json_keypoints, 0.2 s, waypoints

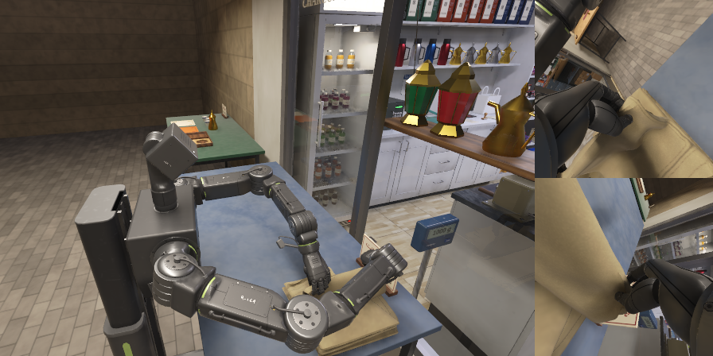R 666 -158 158, 42 8 -91, -6 100 6, 0, tips 16 39 101, 17 54 107, 1 49 105, -10 41 101, -24 44 92. L 453 -167 158, 11 8 -99, -7 99 7, 1, tips 15 -38 101, 19 -53 106, 4 -51 105, -11 -49 104, -23 -47 92. Base. Camera 153 -750 835, 23 87 -43, 97 -26 0
{"right": {"points": [616.5, -167.8, 266.7, 667.0, -167.8, 157.3, 665.7, -147.8, 158.6], "thumb": [16.2, 39.1, 101.1], "index": [17.5, 53.7, 106.6], "middle": [0.7, 48.5, 105.1], "ring": [-9.8, 41.5, 101.2], "little": [-23.6, 43.5, 91.8]}, "left": {"points": [439.8, -176.9, 276.8, 452.6, -156.6, 158.7, 454.2, -177.8, 157.2], "thumb": [15.3, -38.2, 101.5], "index": [18.8, -52.9, 106.1], "middle": [4.1, -51.4, 105.4], "ring": [-10.8, -48.7, 103.8], "little": [-23.2, -47.2, 92.3]}, "base": [0.0, 0.0, 0.000]}

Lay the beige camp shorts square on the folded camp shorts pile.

{"right": {"points": [618.4, -197.2, 241.9, 669.6, -193.7, 133.0, 668.2, -173.8, 134.8], "thumb": [18.9, 69.8, 79.5], "index": [16.2, 24.2, 92.4], "middle": [3.8, 36.3, 98.9], "ring": [-9.3, 38.4, 99.6], "little": [-23.5, 43.5, 91.8]}, "left": {"points": [442.3, -206.3, 252.7, 454.8, -183.3, 135.1, 456.4, -203.1, 133.1], "thumb": [19.1, -69.3, 80.0], "index": [15.9, -26.3, 93.7], "middle": [4.2, -38.4, 99.1], "ring": [-10.3, -44.8, 102.4], "little": [-23.3, -46.8, 91.9]}, "base": [0.0, 0.2, 0.000]}
